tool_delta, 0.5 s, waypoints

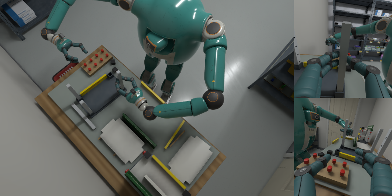R -360 971 601, 83 8 -55, -52 -23 -82, 60, tips 0 -39 145, 12 38 147, -12 38 147. L -123 938 436, -65 0 76, 76 -3 65, 12, tips 0 14 144, 12 -14 145, -12 -15 145. Base. Camera 1092, 1 94 34, 100 -1 0

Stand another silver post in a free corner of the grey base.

R500500500500500500501t500500500i500501500 L487500500500500500488t500479489i500517493m500519491 B500500500
